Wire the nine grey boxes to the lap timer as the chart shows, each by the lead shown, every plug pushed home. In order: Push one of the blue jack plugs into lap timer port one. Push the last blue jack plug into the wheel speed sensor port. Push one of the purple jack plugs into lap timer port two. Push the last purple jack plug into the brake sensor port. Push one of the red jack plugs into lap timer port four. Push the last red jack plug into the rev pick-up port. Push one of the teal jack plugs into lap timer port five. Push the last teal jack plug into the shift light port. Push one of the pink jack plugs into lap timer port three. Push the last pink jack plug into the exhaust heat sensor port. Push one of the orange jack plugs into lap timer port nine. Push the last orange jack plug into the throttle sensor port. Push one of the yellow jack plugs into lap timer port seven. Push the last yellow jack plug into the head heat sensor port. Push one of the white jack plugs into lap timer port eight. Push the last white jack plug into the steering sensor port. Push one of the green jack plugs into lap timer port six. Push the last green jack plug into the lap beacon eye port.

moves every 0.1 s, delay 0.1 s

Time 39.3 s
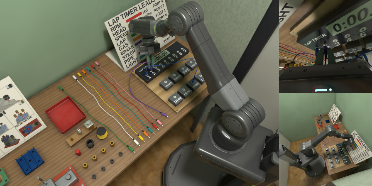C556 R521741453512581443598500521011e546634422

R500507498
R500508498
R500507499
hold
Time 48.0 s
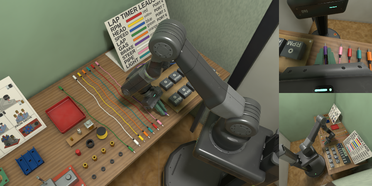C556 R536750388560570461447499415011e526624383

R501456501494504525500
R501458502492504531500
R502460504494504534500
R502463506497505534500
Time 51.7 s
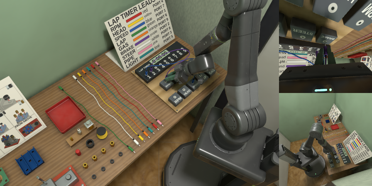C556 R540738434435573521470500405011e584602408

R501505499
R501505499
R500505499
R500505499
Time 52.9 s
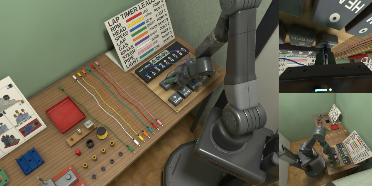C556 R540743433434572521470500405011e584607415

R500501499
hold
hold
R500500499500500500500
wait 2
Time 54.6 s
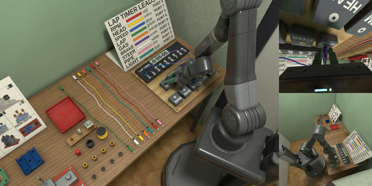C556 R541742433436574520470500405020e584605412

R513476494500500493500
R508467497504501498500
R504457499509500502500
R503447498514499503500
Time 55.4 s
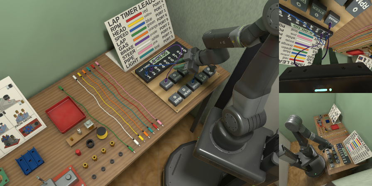C556 R547706431437569534478526406020e598585363

R477450498523476489500
R465462497520475486500
R457475497518475484500
R453487497517475483500
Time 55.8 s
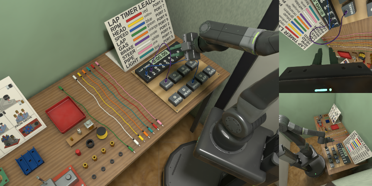C556 R538684429436569535517557419020e608584345

R453495496516477483500
R454500496516479483500
R456502496517481484500
R456503497518482485500
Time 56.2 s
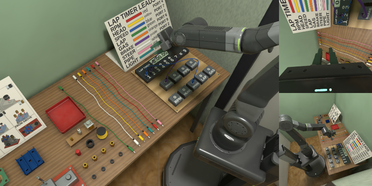C556 R517681428444577531558563449020e601584353

R457504497518482486500
R458505498518483488500
R459506500518485489500
R459509502518486489500
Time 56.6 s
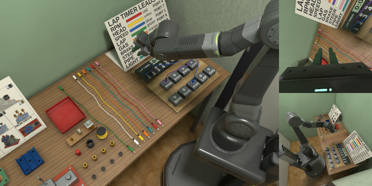C556 R497683427452579539581557485020e587586359

R460513505518486490500
R462516509517487491500
R465519513517488492500
R468523516516488492500
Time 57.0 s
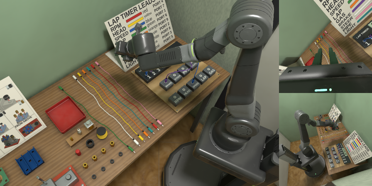C556 R479689428456574550589542517020e569591364

R470526519514489493500
R473530523513489493500
R475532526513489494500
R476535528512489495500
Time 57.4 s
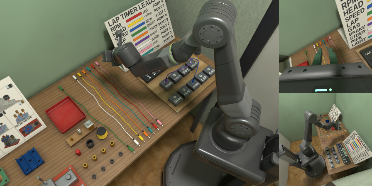C556 R464701436455568558588524540020e552600374

R477538530511489495500
R476540532511489495500
R474542533510489496500
R474544533508490498500
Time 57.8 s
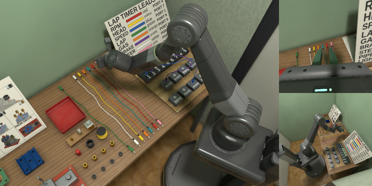C556 R452718448450561562581508558020e538615389

R477544531506493499500
R482540526504496500500
R487533520502499500500
R493525514
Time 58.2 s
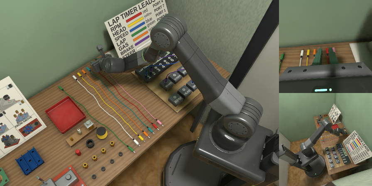C556 R441737461445557561574500567020e528634403

R496517508
R499508503
hold
hold
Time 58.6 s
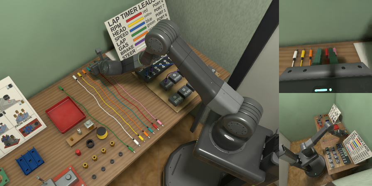C556 R438746465445556562575499567020e525643406

hold
R501499500
hold
R501499500
R501498500
hold
R501499500
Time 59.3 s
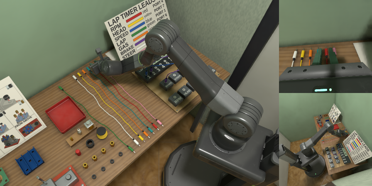C556 R438746465445556562575500567020e525642406

hold
R501500500
R500505501
R498513503
R496517505
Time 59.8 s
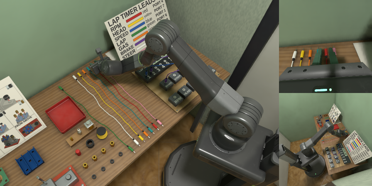C556 R438747466445556562575500567020e525643407

R497515504500499500500
R498511502
R499507502
R500504501
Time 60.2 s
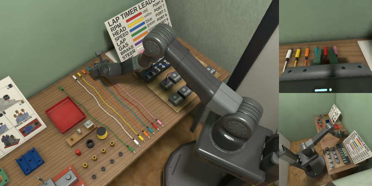C556 R437754467445556561574500567020e523650409

hold
hold
R501500500500500500480
hold
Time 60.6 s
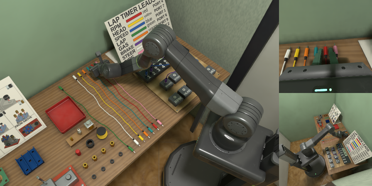C556 R436755468445556561574500567020e522651410

hold
hold
hold
hold
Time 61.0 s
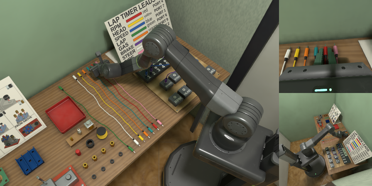C556 R436755468445556561574500567011e522651410

hold
hold
R502490498
R504477496500501501500
R506462493500504503500
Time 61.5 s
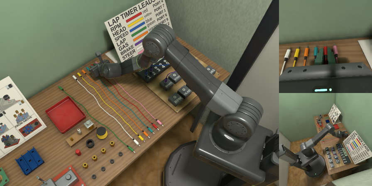C556 R437753468445556561574500567011e523649409

R508453492499508504500
R510447491498512505500
R514444490497515505500
R519448489496516504500
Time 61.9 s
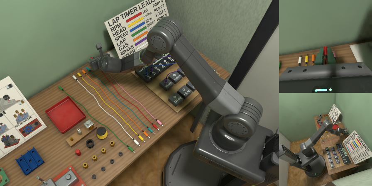C556 R439737465447555565579505561011e527635401

R524454490494517504500
R530461491493518503500
R534468492491518502500
R538476492489518501500
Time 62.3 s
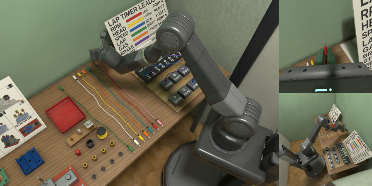C556 R450713461462558573592516536011e533619388

R540481493487518501500
R541486494484518502500
R542489495482517502500
R543492496481517503500
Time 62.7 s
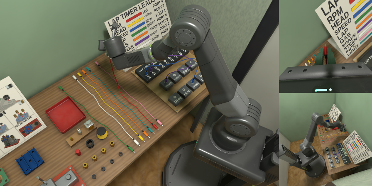C556 R465705458477569569597522510011e542608380

R543495496479517504500
R544498498477517506500
R545499500476517508500
R545502503475517510500
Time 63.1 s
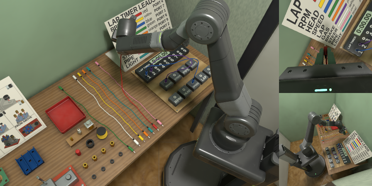C556 R486702457488588546593526474011e552601380

R546505505474517512500
R547508508474517514500
R548511510474518516500
R548516512475519518500
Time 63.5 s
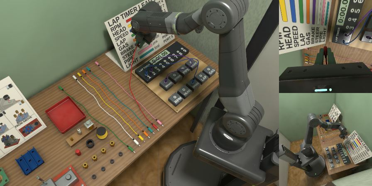C556 R506705459478597514577526441011e564598387

R548522513476519519500
R545532512477519518500
R540540509479518515500
R527543504485512508500
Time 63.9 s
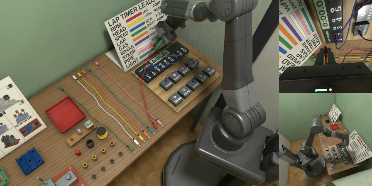C556 R524713464456589491553518417011e575602404

R514541499490505501500
R505533496493502498500
R503523497496501498500
R502512498
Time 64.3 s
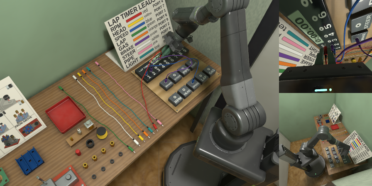C556 R534733466446581479538502407011e577612419

hold
R501499498
hold
hold
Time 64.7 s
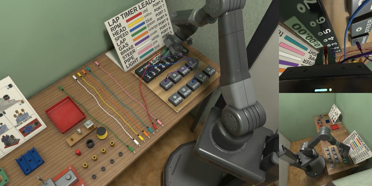C556 R535736465446582478538500407011e576614421

hold
hold
R500499498
hold
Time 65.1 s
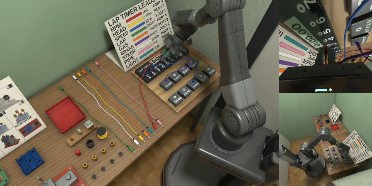C556 R535736465446582478538500407011e576614421

hold
R500499499
hold
R500501499
R501503499
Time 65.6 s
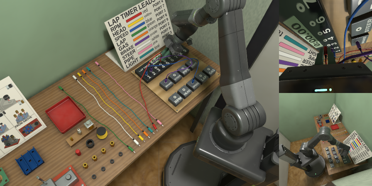C556 R535736465446582478538500407011e576614421

R501504499
R501504498
R501505498
R501505499
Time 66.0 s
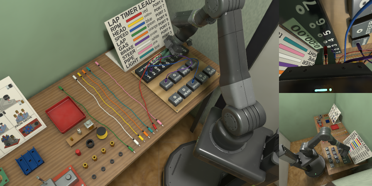C556 R535738465446582478538500407011e576615422

R500505499
R500504499
R500504499
R500505499500500500500
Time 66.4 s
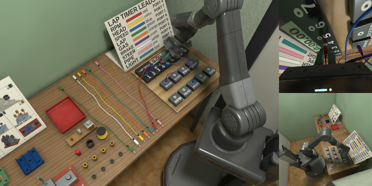C556 R535741465446582478538500407011e575616423

R500506499
R500506499
R500508499
R500509499
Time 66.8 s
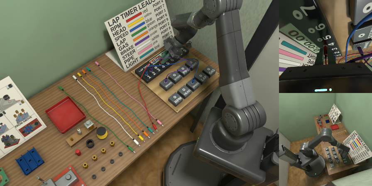C556 R535742465446581478538500407011e575618424

hold
R500499499500500500500
hold
hold
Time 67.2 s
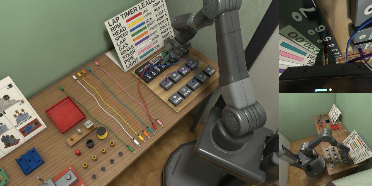C556 R535743465446581478538500407011e575619425

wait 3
R500500499501500500515
R500500499501500500509
R500500499500500500500
hold
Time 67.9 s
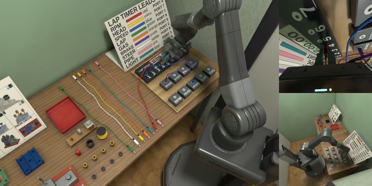C556 R535743465446581478538500408011e575618425

hold
hold
R501497499
R504493501501500498500
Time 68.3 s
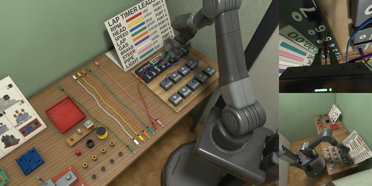C556 R535743465446581478538500408020e575618425

R508488502502500496500
R511481502503500493500
R511474503504500493500
R507465502505500498500
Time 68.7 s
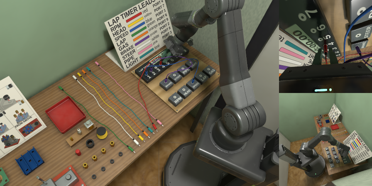C556 R537740466449584479538500408020e576614421

R504456501507501502500
R503446500508502503500
R502439499508505503500
R502436497505510504500
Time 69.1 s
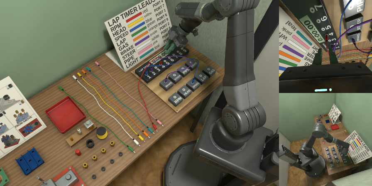C556 R540719467451586489536510407020e581603407

R501437492501513504500
R498440481498514504500
R495448468494514503500
R492462454489514501500
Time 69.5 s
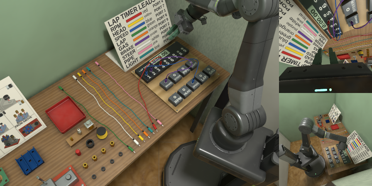C556 R540692463445583502518514403020e589591386

R489476444485513500500
R487489439482513498500
R487497437479513496500
R486501437478512494500
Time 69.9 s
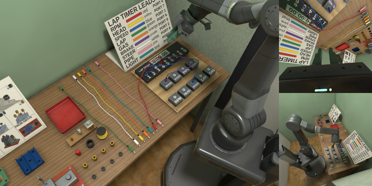C556 R536680440445584496496493400020e596585365

R486502437479511492500
R486502436480510490500
R487503436481510489500
R487505437482508487500
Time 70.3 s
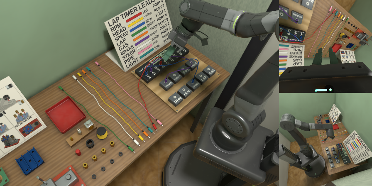C556 R530680412453586479476465410020e600584355

R487510438483507484500
R487521442483507479500
R489534450483507475500
R491546464485509471500
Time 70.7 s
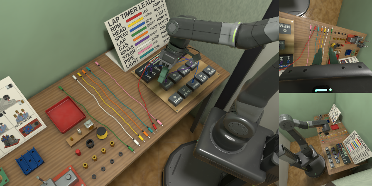C556 R525685385472588462454453425020e599584354

R494555476487511468500
R496561487489513468500
R499563495491513469500
R500563499492510472500
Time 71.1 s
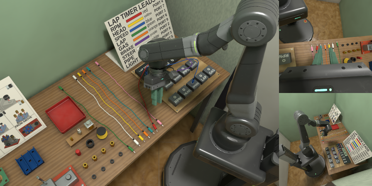C556 R522705374502585448427466441020e570591367

R501561499494507477500
R501554499495504484500
R502544499496501490500
R502533500497500494500
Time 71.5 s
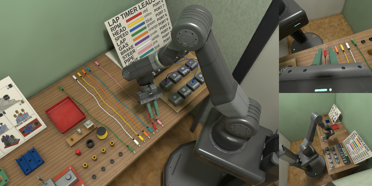C556 R522735373528572436411495455020e539611380

R501522500498500496500
R501510500
R501502499
hold
